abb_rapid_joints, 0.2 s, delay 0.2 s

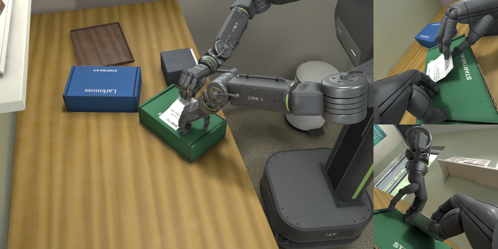R joints 67 22 -89 81 -49 -12 128, 627 91 122, 43 62 -66, 51 43 74, 0, tips 12 34 104, 17 43 105, 3 43 104, -10 43 102, -23 39 91. L joints 101 38 -119 83 92 -41 27, 612 178 90, -16 -1 -99, -93 35 15, 36, tips 13 -15 104, 17 -64 105, 3 -63 105, -10 -64 102, -23 -66 92. Torso joints 711. Base. Camera 733 954 958, -8 -67 -74, -99 10 1
T_ROB_R: MoveAbsJ [67.3,22.4,-88.6,80.6,-49.1,-12.3,128.0], vmax, fine, tool0;
T_ROB_R: g_MoveTo 0.0;
T_ROB_R: Set_thumb [12.2,33.6,103.8];
T_ROB_R: Set_index [17.4,42.7,104.7];
T_ROB_R: Set_middle [3.4,42.8,104.1];
T_ROB_R: Set_ring [-10.1,42.9,101.6];
T_ROB_R: Set_little [-22.8,39.4,91.3];
T_ROB_L: MoveAbsJ [101.0,38.3,-119.3,82.9,92.3,-41.4,26.8], vmax, fine, tool0;
T_ROB_L: g_MoveTo 35.7;
T_ROB_L: Set_thumb [12.7,-14.9,104.3];
T_ROB_L: Set_index [17.3,-63.6,105.1];
T_ROB_L: Set_middle [3.2,-62.7,104.8];
T_ROB_L: Set_ring [-10.4,-64.0,102.5];
T_ROB_L: Set_little [-23.0,-65.7,91.6];
Set_torso [711.2];
Set_base [0.0,0.0,0.0];

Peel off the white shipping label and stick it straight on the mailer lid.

T_ROB_R: MoveAbsJ [60.7,22.2,-82.9,79.2,-55.5,-9.6,127.9], vmax, fine, tool0;
T_ROB_R: Set_thumb [11.9,40.6,101.6];
T_ROB_R: Set_index [17.0,37.2,102.4];
T_ROB_R: Set_middle [3.6,40.2,102.8];
T_ROB_R: Set_ring [-10.1,42.8,101.6];
T_ROB_R: Set_little [-22.8,39.2,91.2];
T_ROB_L: MoveAbsJ [100.4,38.1,-119.2,82.3,93.0,-41.5,26.1], vmax, fine, tool0;
T_ROB_L: g_MoveTo 40.3;
T_ROB_L: Set_thumb [12.9,-14.8,104.3];
T_ROB_L: Set_index [17.3,-63.5,105.1];
T_ROB_L: Set_middle [3.2,-71.2,107.8];
T_ROB_L: Set_ring [-10.4,-63.9,102.5];
T_ROB_L: Set_little [-23.1,-65.5,91.6];
Set_base [0.1,0.0,0.0];
